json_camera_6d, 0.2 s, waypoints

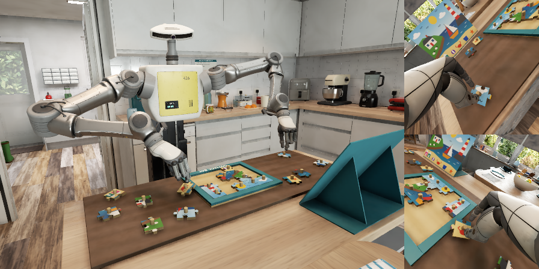R -68 150 825, 26 90 35, 73 6 -68, 11, tips 15 31 134, 17 71 136, 7 47 80, -10 43 71. L 402 58 1170, 2 97 24, -15 -23 96, 10, tips 15 -32 134, 16 -69 136, 7 -47 80, -11 -43 71. Base. Camera 412, -3 -97 -24
{"right": {"position": [-0.068, 0.150, 0.825], "rotation": [0.632, -0.434, 0.642, 0.731, 0.059, -0.680], "gripper": 0.011, "thumb": [0.015, 0.031, 0.134], "index": [0.017, 0.071, 0.136], "middle": [0.007, 0.047, 0.080], "ring": [-0.010, 0.043, 0.071]}, "left": {"position": [0.402, 0.058, 1.170], "rotation": [-0.989, 0.059, -0.137, -0.147, -0.230, 0.962], "gripper": 0.010, "thumb": [0.015, -0.032, 0.134], "index": [0.016, -0.069, 0.136], "middle": [0.007, -0.047, 0.080], "ring": [-0.011, -0.043, 0.071]}, "base": [0.000, 0.000, 0.000]}

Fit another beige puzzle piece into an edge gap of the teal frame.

{"right": {"position": [-0.064, 0.162, 0.830], "rotation": [0.632, -0.434, 0.642, 0.731, 0.058, -0.680], "gripper": 0.011, "thumb": [0.015, 0.031, 0.134], "index": [0.016, 0.071, 0.136], "middle": [0.007, 0.047, 0.080], "ring": [-0.010, 0.043, 0.071]}, "left": {"position": [0.402, 0.071, 1.173], "rotation": [-0.989, 0.059, -0.137, -0.147, -0.230, 0.962], "gripper": 0.010, "thumb": [0.016, -0.031, 0.134], "index": [0.016, -0.070, 0.135], "middle": [0.007, -0.047, 0.080], "ring": [-0.011, -0.044, 0.071]}, "base": [0.000, 0.000, 0.000]}
